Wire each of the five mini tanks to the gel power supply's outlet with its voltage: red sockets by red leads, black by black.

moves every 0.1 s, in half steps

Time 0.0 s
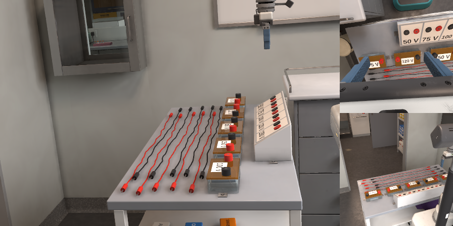C514 R583558696501600499478500402110e645469634

R500500500500500500460
R493504506499496498460
R486510516498488494460
R475520530499480488500
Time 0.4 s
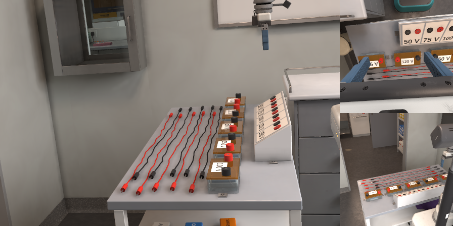C514 R581560698504600499483500401110e643470636

R465526539498472484500
R460530544497468482500
R459530546499468482500
R459532548502468483460
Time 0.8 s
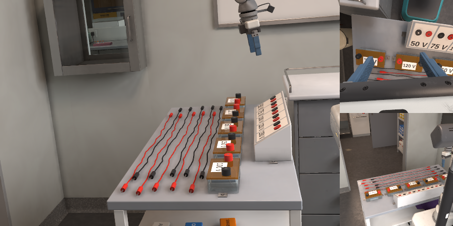C514 R574565706515599499503499400093e629473648

R459530548504466482460
R457530549504466482460
R457530549505466482460
R460530550505466482460
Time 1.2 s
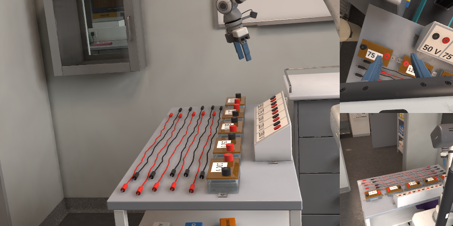C514 R564572718529595508530499405052e616480657

R459530548505466482464
R459532548508468483500
R459534548510468483500
R461536548510466485500
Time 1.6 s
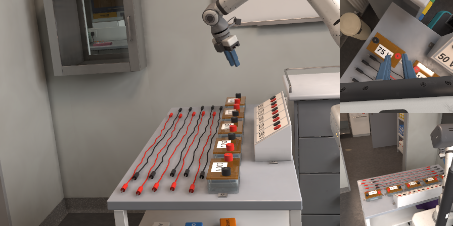C514 R555579728537590521552499414021e604488663

R461538548510466485500
R462540544513466486500
R464542541513466486500
R469544538513466488500
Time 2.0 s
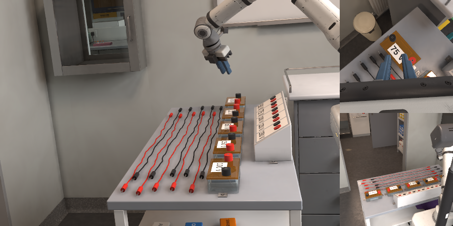C514 R548587736539585536569499427021e594496667

R471550537513466488500
R474556532515466488500
R476564527516466489500
R480574524516468491500
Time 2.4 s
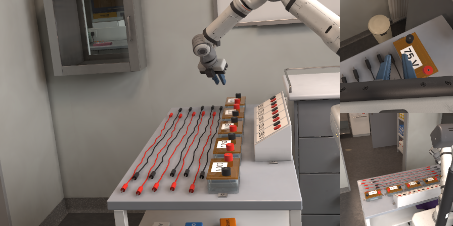C514 R542600743534576555586499449021e588502669

R481584522516470491500
R484584517513476494500
R492572508506486498500
R499544502
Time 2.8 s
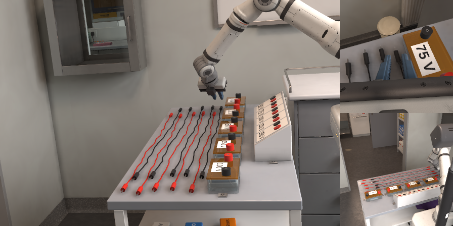C514 R539616746528571565592499461021e581511671

R502518499
R500504500502500499500
hold
R500500500500500500500
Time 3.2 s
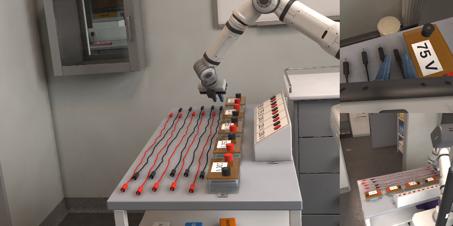C514 R539618746528570565592499461021e580512672

hold
R504506507
R509520518
R510534522
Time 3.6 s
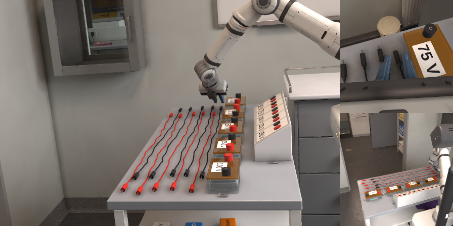C514 R540620748528571565592499461021e580514673

R509540518
R505536509
R503526503
R501516502
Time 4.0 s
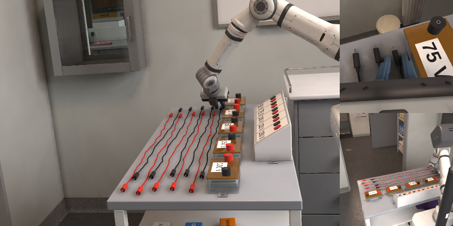C514 R541627750528571565592499461021e579518676

hold
R500500500
R502498499498500501479
hold
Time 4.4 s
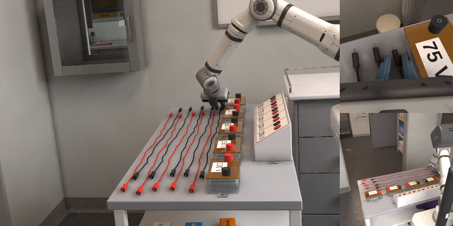C514 R541628750528571565592499461021e579519676

hold
hold
hold
hold
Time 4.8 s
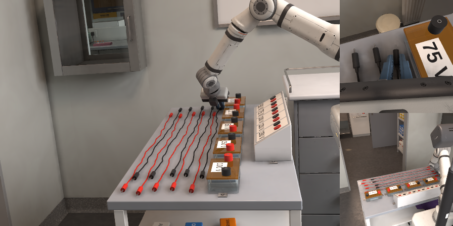C514 R541627750528571564592499461011e579518676

R499476496
R497452490497500503500
R494426477488502508500
R494416464478504510500
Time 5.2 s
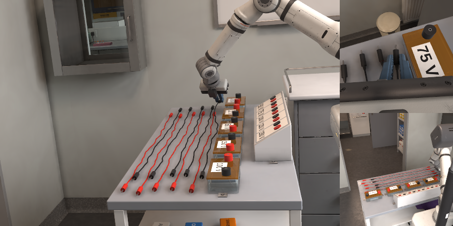C514 R540617747526575560592500460011e582512674

R492416456470506512500
R493428452467508515500
R493442446467508515500
R498452438467508515500
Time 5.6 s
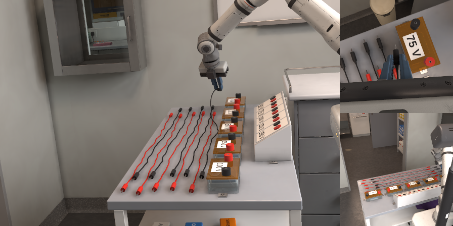C514 R539602736520589540590499456011e591500669

R500462432465508518500
R501470427465508518500
R502476423465508518500
R503482418468508519500
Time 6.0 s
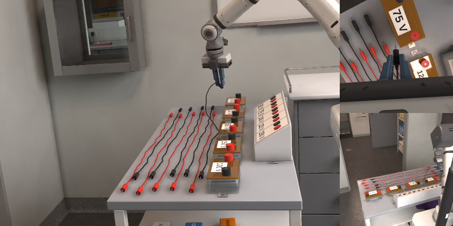C514 R539596721510598516587499451011e598492665

R504486416468508519500
R505488414468508519500
R505490414466506520500
R507490413468506519500
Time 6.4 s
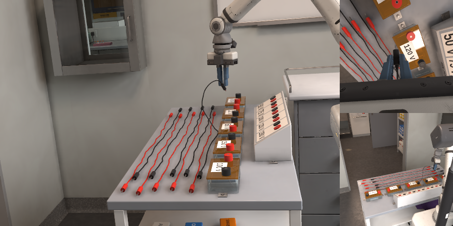C514 R541594703497600493585499447011e606486661

R507490411468508521500
R504490410468508521500
R505490412468508521500
R505490414468508521500
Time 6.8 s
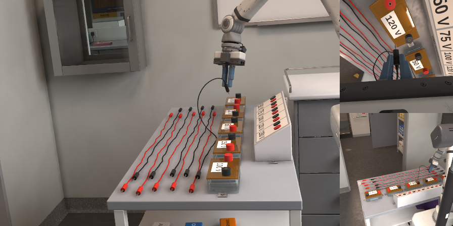C514 R542591685481594473581500442011e612481656

R505490414469506523500
R505492414469506523500
R504496416469508523500
R505504420471508522500
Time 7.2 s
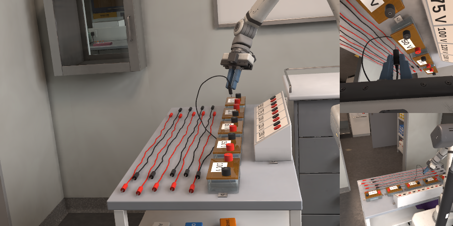C514 R543590667464582455578500438011e618478653

R505528428473506522500
R505550441476506519500
R501560465483504513500
R500554485
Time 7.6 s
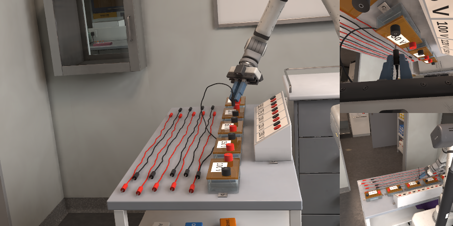C514 R543599657454570445576499435011e613480656

R501534498
R502514499
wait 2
R500498500
R500500500
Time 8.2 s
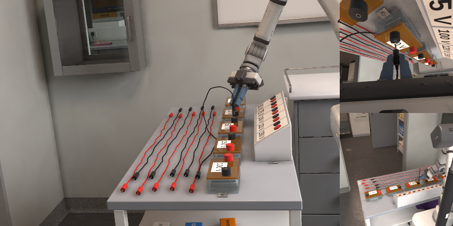C514 R544603656454570445576499435011e610483659

R500506500
R498512499
R498516499
R500518500
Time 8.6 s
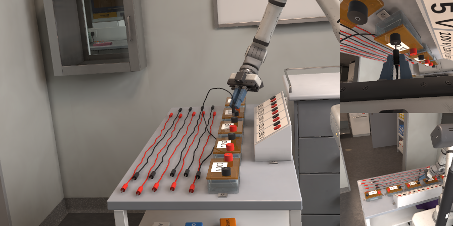C514 R543605656454570445576499435011e609484660

R500518500
R500518500
R500518500
R500518500
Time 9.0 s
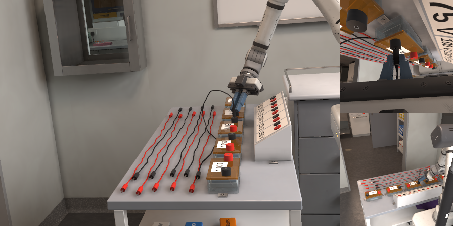C514 R544608656454569445576499435011e607485661

R500520500
R500518500
R500518500
hold
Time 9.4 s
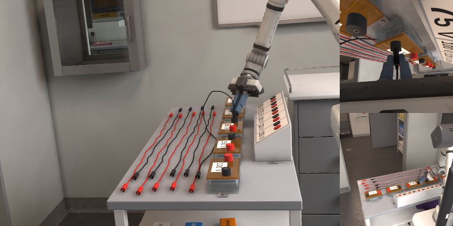C514 R544609656453568444576500435011e606486663

hold
R500510500
R500502500503500495510
hold
R500500500
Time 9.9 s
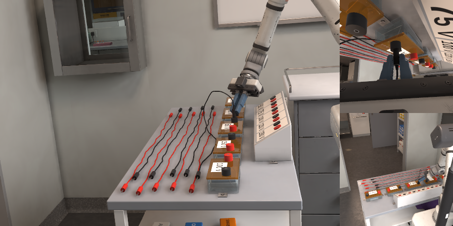C514 R544609656453569444576499435015e606486662

hold
hold
R500500500
hold
hold
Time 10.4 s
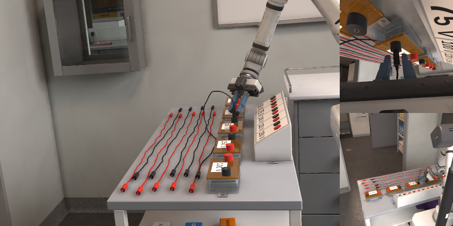C514 R543609656454570445576499435021e606486662

R509480510500502500500
R517458518502504499500
R517434518507514494500
R511422511509524489500
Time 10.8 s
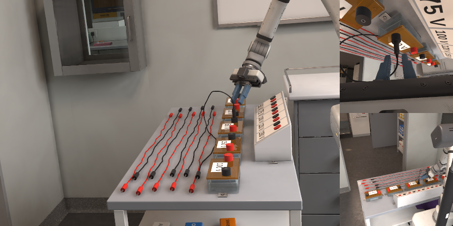C514 R546599660452573450571499430021e613481658

R502422501513530486500
R496432495512532484500
R491444490512532484500
R489450484510532483500
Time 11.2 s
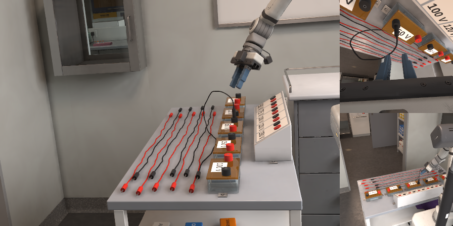C514 R545586658452582469554499416021e628473643

R488456480510532483500
R487464476507532481500
R484472471507534481500
R483476467505534482500
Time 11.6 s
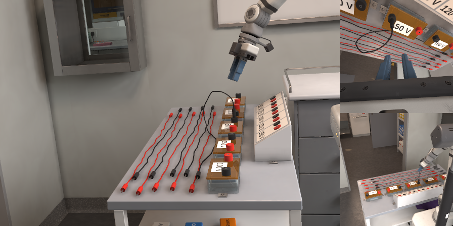C514 R542579653458589485533500405021e636470634

R482482464504534482500
R482486464503534481500
R481492460502534479500
R480496456501534479500
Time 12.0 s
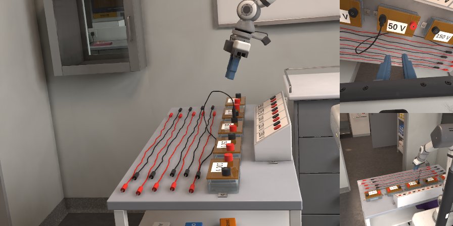C514 R539576645469595497509500400021e635470632

R479500454501534481500
R479502452499534482500
R478504448497534480500
R477506446497532480500
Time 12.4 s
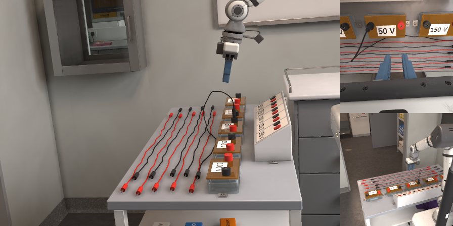C514 R535576636480598502488500401021e627472630

R475506447497532480500
R477504446495532481500
R477504446493534481500
R476506444491534482500
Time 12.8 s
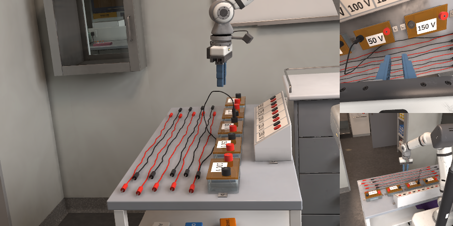C514 R530577623497600502462501407021e616475627

R476506442489532484500
R478504442489532484500
R478504444489532484500
R476504442488532485500
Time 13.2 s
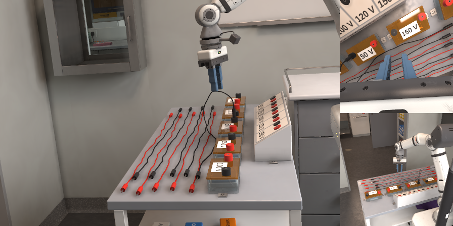C514 R525578611509599495442501419021e605480623

R474504443488532485500
R474504443486532485500
R476506442484532486500
R476508442484532488500
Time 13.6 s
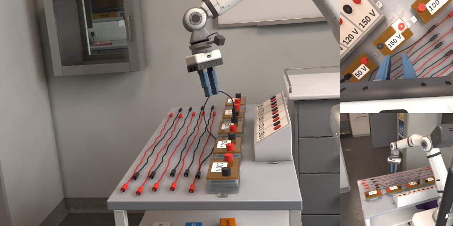C514 R520579600516597484426501432021e596485621

R475508445484532488500
R475512447482532488500
R476516451483534490500
R479520452481534493500
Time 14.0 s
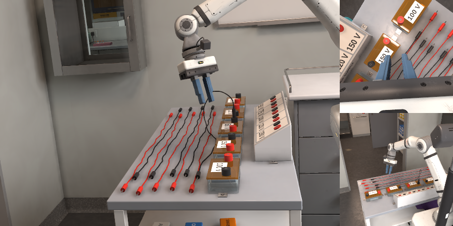C514 R515582588518593467411502454021e589490619

R479522452481532493500
R478526456481532493500
R477532461480534495500
R482538464481534497500
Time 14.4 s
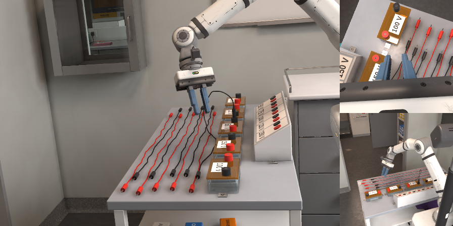C514 R510589579513586451403501477021e585494619

R485542467481532497500
R483548469479532499500
R482554474479532499500
R483558476480532501500
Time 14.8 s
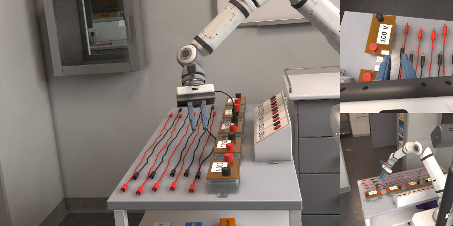C514 R507598573503579439400501497021e581497619

R485570475482532501500
R486578479482530503500
R490574486488520501500
R494560493494510502500
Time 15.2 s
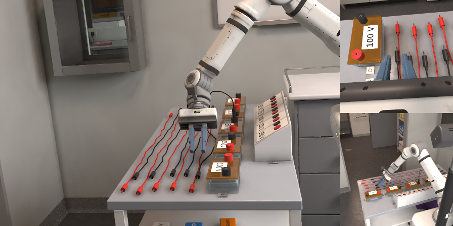C514 R504614569489571431401501517021e575504618

R499534496
hold
hold
hold
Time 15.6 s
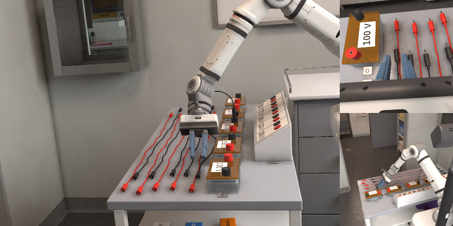C514 R504617568488571431402501518021e573506617

R497512488
R496526478
R498538476500498500500
R497538482
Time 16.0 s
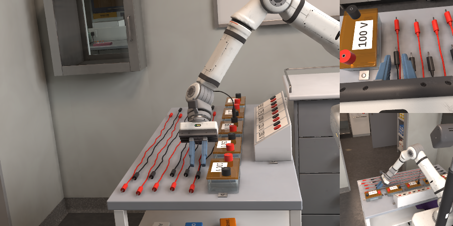C514 R504623564489571431401501517021e571509615

R499532490
R499522496
R500512500
hold
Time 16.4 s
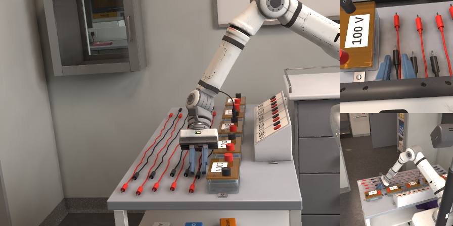C514 R504627564489571430401501517021e569513614

hold
R502500499500500500478
hold
hold
hold
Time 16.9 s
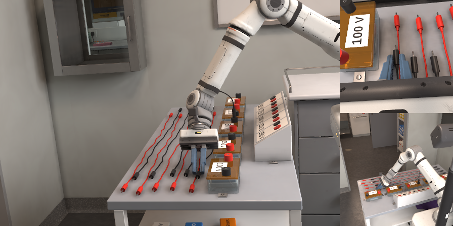C514 R504627563489571430401501517011e569513614

hold
hold
R502474506
R503448512502498499500
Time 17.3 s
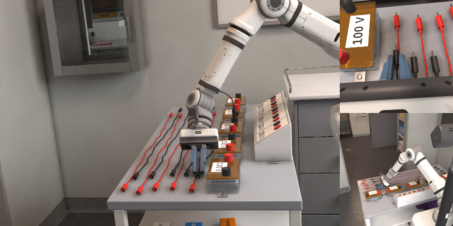C514 R504626564489571430401501517011e569512615

R511420524507494496500
R517406533512490492500
R522400544516488491500
R526402551520486490500
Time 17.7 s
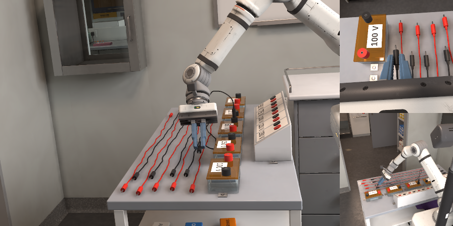C514 R507607570495576436401503511011e579500618

R530412564524484489500
R530422579526482489500
R532434593526482491500
R530446602526482491500
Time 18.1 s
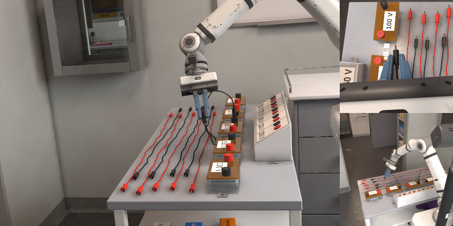C514 R513591586507586450400509501011e588491623

R529460608525482491500
R527472615525482491500
R528478617525480493500
R526480617526480495500
